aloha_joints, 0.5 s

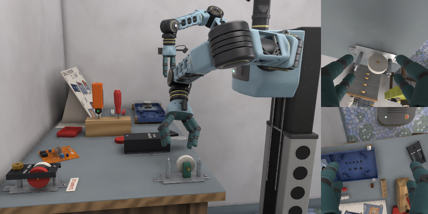R joints -12 133 23 122 -50 74 130, 381 -256 255, 0 0 -100, 0 100 0, 112, tips 19 -66 131, 19 66 131, -19 66 131, -19 -66 131. L joints 97 46 -114 123 -105 103 -84, 378 257 84, 3 54 -84, -95 -25 -19, 69, tips 19 43 131, 19 -42 131, -19 -43 131, -19 43 131. Torso joints 719. Base. Camera 463 1015 353, -3 -98 -20, -100 3 1
[1.689, 0.796, -1.987, 2.149, -1.835, 1.797, -1.472, 0.62, 0.019, 0.043, 0.131, 0.019, -0.042, 0.131, -0.019, -0.043, 0.131, -0.019, 0.043, 0.131, -0.210, 2.319, 0.405, 2.128, -0.879, 1.293, 2.264, 1.00, 0.019, -0.066, 0.131, 0.019, 0.066, 0.131, -0.019, 0.066, 0.131, -0.019, -0.066, 0.131, 0.719, 0.000, 0.000, 0.000]

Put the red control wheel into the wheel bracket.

[1.793, 0.612, -1.889, 2.094, -1.893, 1.767, -0.861, 0.62, 0.019, 0.042, 0.131, 0.019, -0.042, 0.131, -0.019, -0.043, 0.131, -0.019, 0.043, 0.131, -0.214, 2.319, 0.403, 2.130, -0.883, 1.286, 2.266, 1.00, 0.019, -0.066, 0.131, 0.019, 0.066, 0.131, -0.019, 0.066, 0.131, -0.019, -0.066, 0.131, 0.721, 0.000, 0.000, 0.000]
